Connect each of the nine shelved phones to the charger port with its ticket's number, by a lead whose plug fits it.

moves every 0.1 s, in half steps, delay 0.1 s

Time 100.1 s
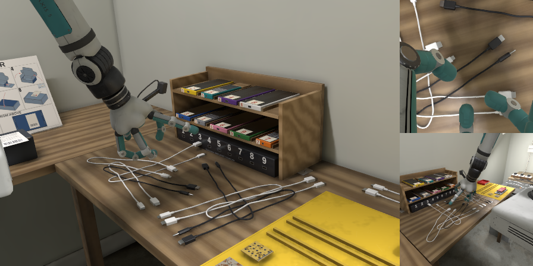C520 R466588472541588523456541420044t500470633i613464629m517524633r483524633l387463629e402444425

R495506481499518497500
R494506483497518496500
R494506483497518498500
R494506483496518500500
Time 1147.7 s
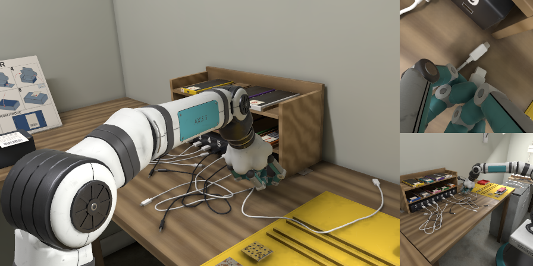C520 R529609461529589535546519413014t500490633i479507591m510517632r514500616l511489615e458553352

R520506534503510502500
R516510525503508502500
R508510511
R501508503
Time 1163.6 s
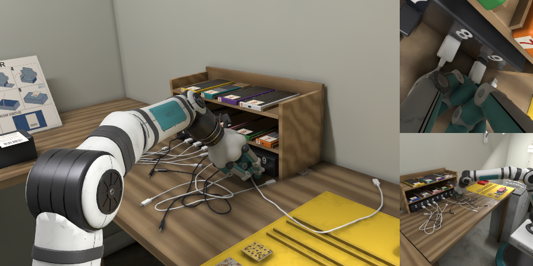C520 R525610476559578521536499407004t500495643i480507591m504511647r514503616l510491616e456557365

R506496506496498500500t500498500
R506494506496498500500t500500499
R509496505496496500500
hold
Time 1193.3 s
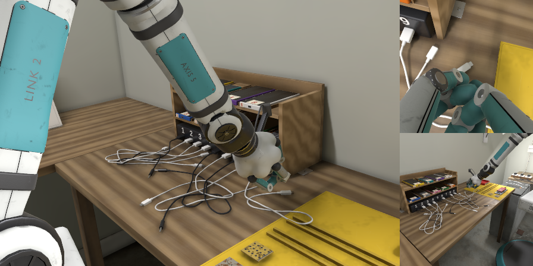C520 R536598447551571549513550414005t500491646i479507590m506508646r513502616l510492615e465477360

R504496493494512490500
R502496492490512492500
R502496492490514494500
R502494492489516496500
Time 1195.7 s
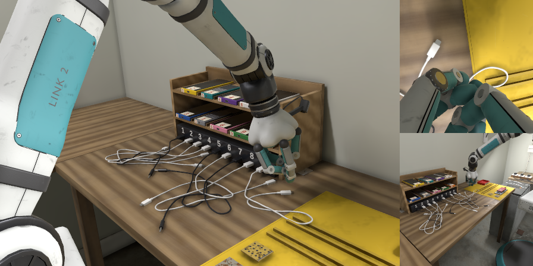C520 R540595441528596498462509408003t500492645i480507594m505506644r512502618l509492617e472484369

Rt500496491i625459541m503504492r485507514l386473519
Rt500493493i621461524m505505494r487509506l385472504
Rt500502489m504501492r486508505l409479492
Rt500492495i533490484m505504494r489513504l471494484
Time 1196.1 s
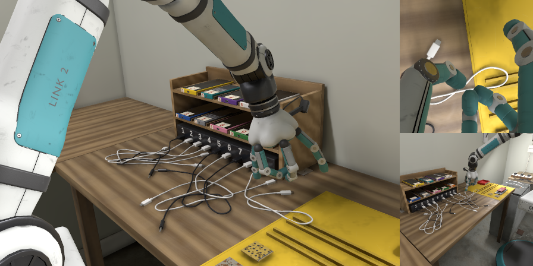C520 R540595441528596498463509408010t500486636i588471646m509513638r498507630l407468644e472484369

Rt500490497i513496491m505507497r490511502l491499493
Rt500489500i511497491m506509499r490510501l492498493
Rt500491500m505508500r492508501l493498494
Rr495505500
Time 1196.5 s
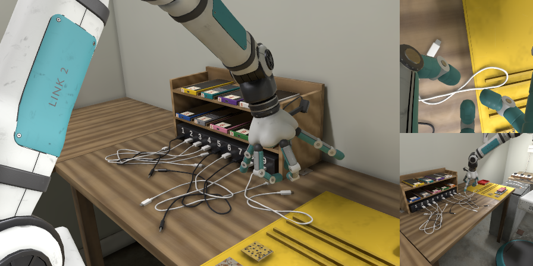C520 R540595441528596498463509408038t500473633i611464631m515522633r485522633l389464631e472484369

hold
Ri502499498m501501500
Rr499500500
hold
hold
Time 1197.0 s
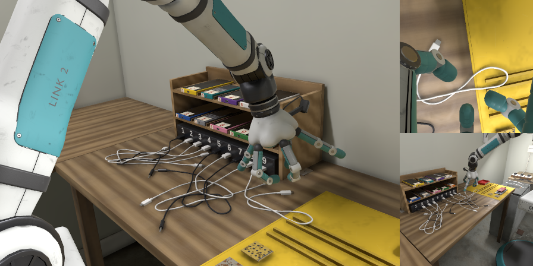C520 R540595441528596498463509408044t500470633i612464630m517524633r483524633l387463629e472484369

Ri501499499r504495504
Ri489503509l512504510
Ri487504511r503496504l514505511
Ri479507515r499501505l521507515
Ri478507513r497503505l522507512
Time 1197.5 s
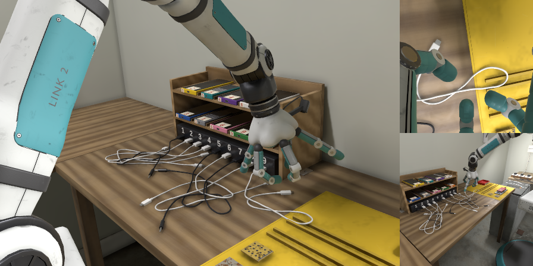C520 R540595441528596498463509408040t500470633i603466637m517524633r486520637l398467638e472484369

Ri478507512r497504506l523507511
Ri477508509r497505505l523507509
Ri476508507r497505505l524508506
Ri476508506l524508505
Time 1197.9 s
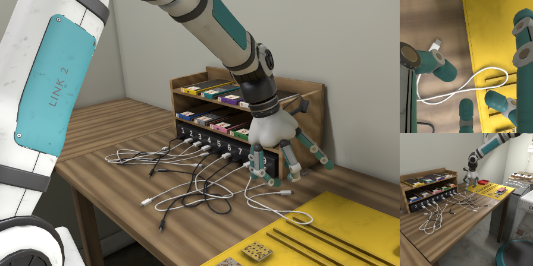C520 R540595441528596498463509408044t500470633i581474650m517524633r482525644l421474650e472484369

Ri475508503l520507502
Ri475508501l516505500
Ri475508499l511504499
Ri476508497l509503498
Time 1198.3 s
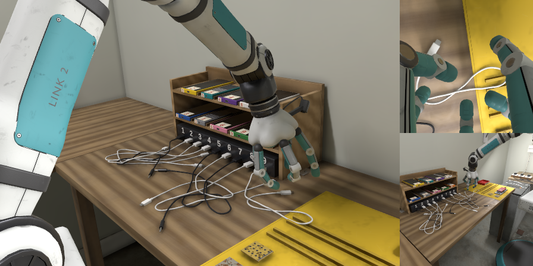C520 R540595441528596498463509408046t500471633i550484656m517524633r480528647l447483654e472484369

Ri476508495l508503498
Ri477508493l508502497
Ri478507491l508502497
Ri479507489l507502497
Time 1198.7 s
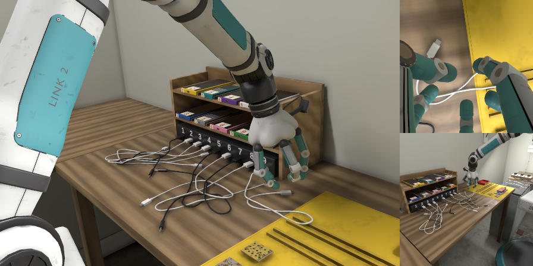C520 R540595441528596498463509408047t500470633i522493651m517524633r480528647l457486652e472484369

Ri480506487l507502496
Ri481506486l505502497
Ri482506484
Ri485505484
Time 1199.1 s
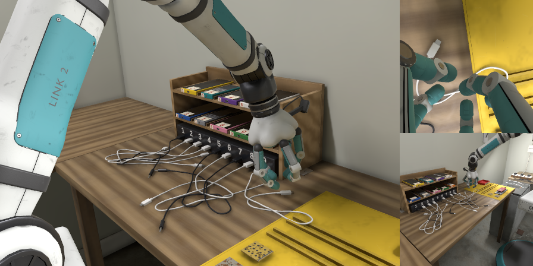C520 R540595441528596498463509408047t500470633i494502635m517524633r480528647l467489647e472484369

Ri489503487
Ri494502489
Ri496501491
Ri498501492
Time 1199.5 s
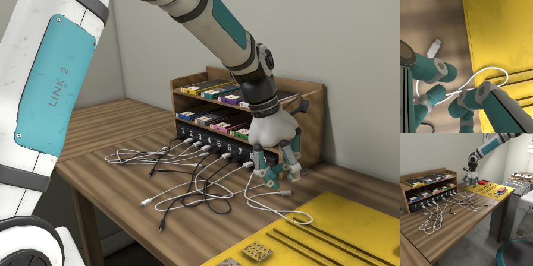C520 R540595441528596498463509408047t500470633i482506621m517524633r480528647l467489647e472484369

Ri498501492
Ri499500492
Ri499500492
Ri500500492
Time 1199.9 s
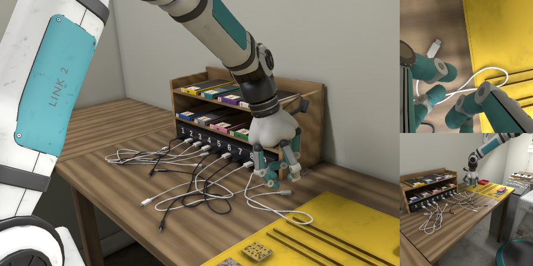C520 R540595441528596498463509408047t500470633i479507610m517524633r480528647l467489647e472484369

Ri500500492
Ri500500492
Ri501500493
Ri501500493
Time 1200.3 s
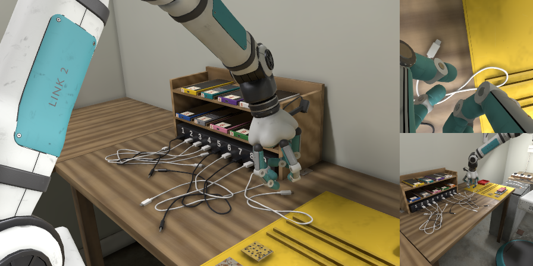C520 R540595441528596498463509408047t500470633i479507600m517524633r480528647l467489647e472484369

Rr506492500l510503500
Rr506492502l510503502
Rr512483491l520507491
Rr512482490l520507490
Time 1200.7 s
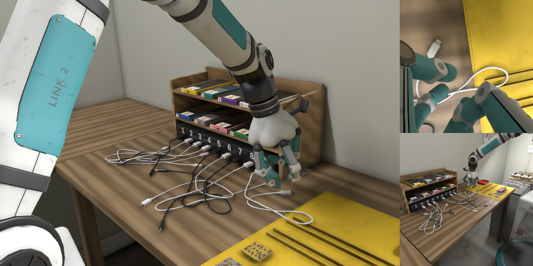C520 R540595441528596498463509408043t500470633i480507594m517524633r483523648l473491648e472484369

Rr512483489l520506489
Rr511485487l518506487
Rr510485486l517506486
Rr508485485l515508485
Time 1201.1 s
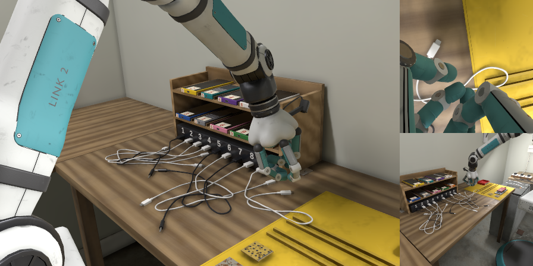C520 R540595441528596498463509408028t500470633i480507593m517524633r500506636l497495635e472484369

Rr506484484l514509484
Rr504484484l513510484
Rr502484484l512511483
Rr501484484l510513483
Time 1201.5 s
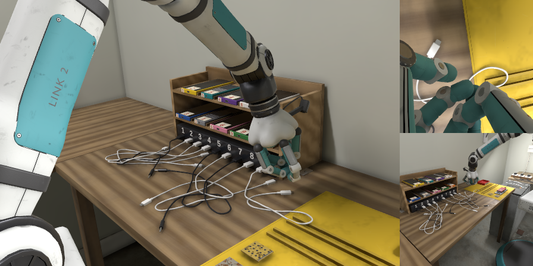C520 R540595441528596498463509408030t500470633i480507593m517524633r509503628l506493627e472484369

Rr500483483l510513483
R497500501501500498500r500484483l509514483
R490516522503500490500r499484483l509514483
R482534545504500480500r499484483l508514483
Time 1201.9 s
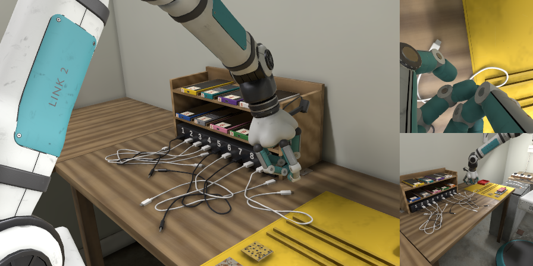C520 R539595441528596499462510408032t500470633i480507593m517524633r512501623l510492622e472484369

R479542555506500476500r498484483l508514483
R481538551506500476500r498484483l508514483
R488522530504500484500r497484483l507515483
Rr497484483l507515483
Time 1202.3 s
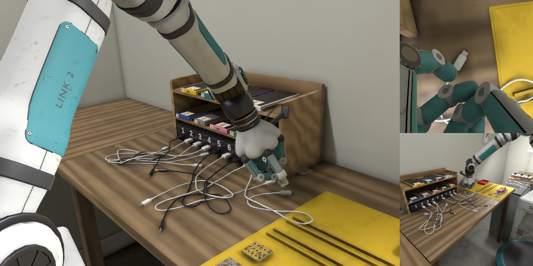C520 R536604452543590502465519408033t500470633i480507593m517524633r514501619l511491619e470488377

R499496497
Rl507514483
Rr498487488l506512487
Rr498487488
R499498497r498487488
hold
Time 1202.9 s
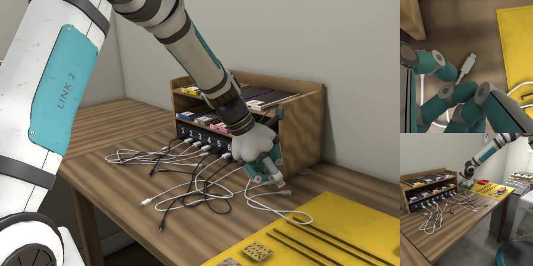C520 R535605453545589503465521408033t500470633i480507593m517524633r514501618l512491617e469489378

hold
Rm496494502
hold
Rm492489492
Rm492489492
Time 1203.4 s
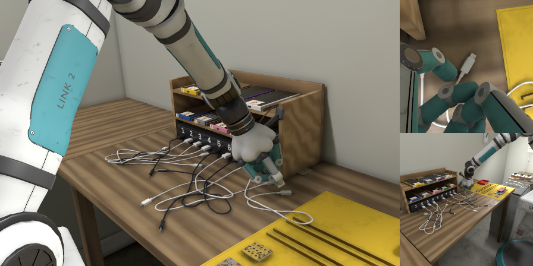C520 R535605453545589503465521408030t500470633i480507593m514520635r514501618l512491617e469489378

Rm493489491
Rm493490491r497487488l505512487
Rm493490491
Rm492491490r497488488
Rm492491490r497488488l505512488
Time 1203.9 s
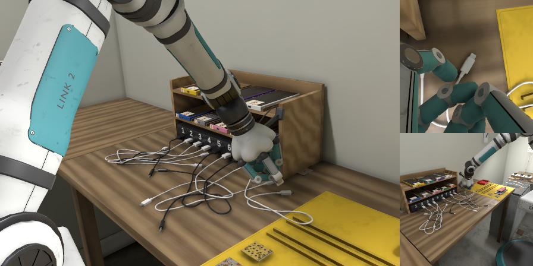C520 R535605453545589503465521408024t500470633i479507591m510512630r514500616l512490615e469489378

Rm492491490r497488488l505512488
Rr497488488l505512488
Rm492491490r497488488
R501500498m496496496r499494495l502505495
R505508498
R512520500500502500500
R515530502
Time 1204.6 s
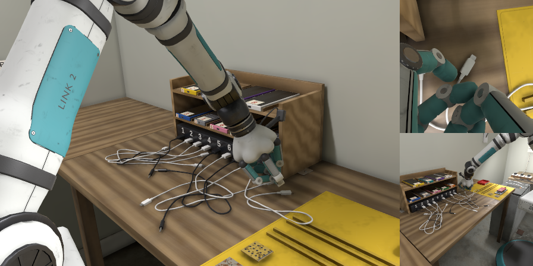C520 R536606454545589503465521409023t500470633i479507591m510511630r514500616l511489615e470489379

R517534503
R512530500
R508520498
R504512497
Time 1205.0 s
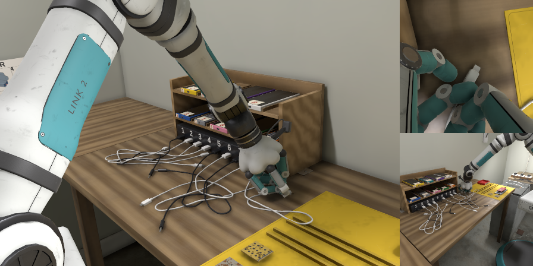C520 R539614454545589502464520409023t500470633i479507591m510511630r514500616l511489615e473493382

R501504498
R499500497
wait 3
Rt500504503
Rt500503504
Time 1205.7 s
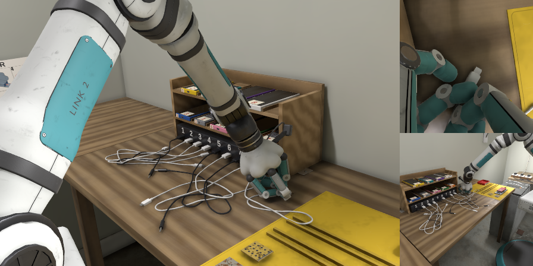C520 R540615454545589502465520409023t500470633i479507591m510511630r514500616l511489615e474494383

Rt500503504
Rt500505502
Rt500508498
Rt500508497
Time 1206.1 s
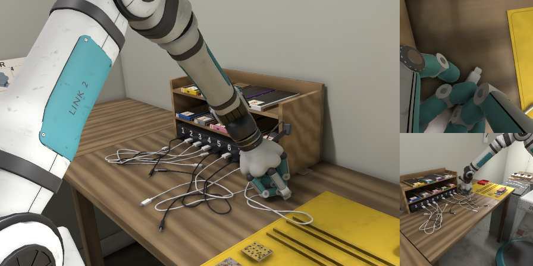C520 R540614454546589503465521409021t500475637i479507591m510511630r514500616l511489615e473494383

Rt500510496
Rt500507497
Rt500506497
Rt500505497
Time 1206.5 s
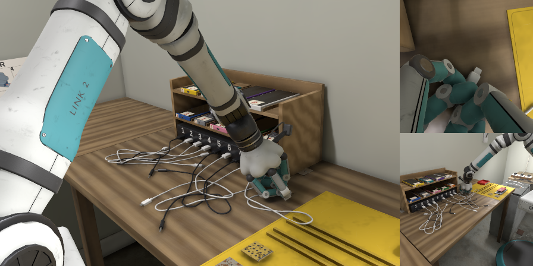C520 R540615454545589502465520409013t500486632i479507591m510511630r514500616l511489615e474494383

hold
Rm496496496
hold
hold
R499500497
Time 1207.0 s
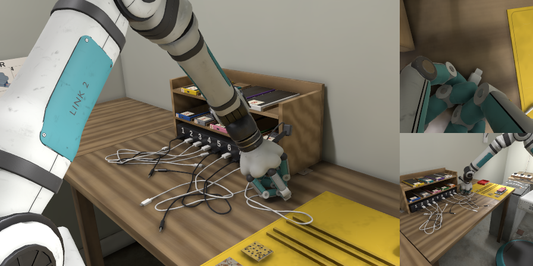C520 R540615454546589502465521409012t500488632i479507591m510512631r514500616l511490615e474494383

Rm496496496
R499502497
hold
R499500497
R499490497
R499480497
R499472497
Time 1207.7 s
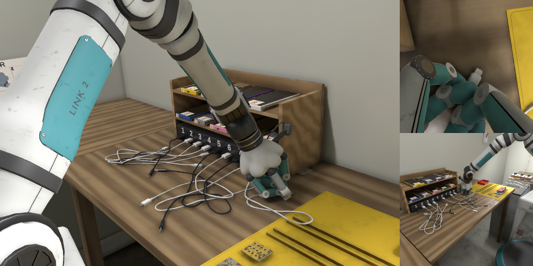C520 R540613454545589502465520409012t500488632i479507591m510512631r514500616l511490615e473494382

R499472497
hold
R500494500
hold
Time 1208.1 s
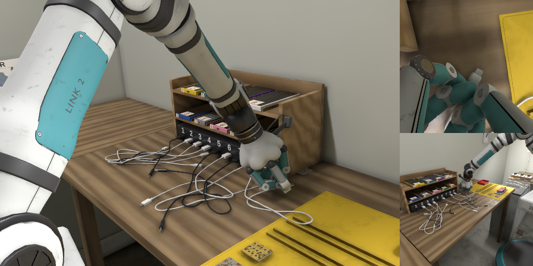C520 R540610454545589502465520409012t500488632i479507591m510512631r514500616l511490615e472492381

hold
hold
R494496499500494500500
R485494503500486500500
